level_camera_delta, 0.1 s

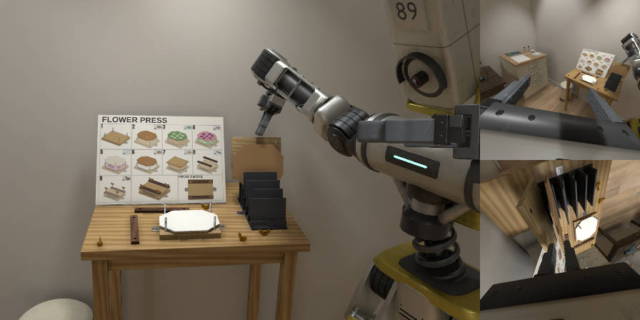R 84 331 1419, -37 87 -31, 17 -26 -95, 17. L 171 103 457, -74 20 64, 67 20 72, 110. Base. Camera 576, 2 29 96, 100 -5 0

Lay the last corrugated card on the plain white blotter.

R500503499500500500500 L500500500 B500500500
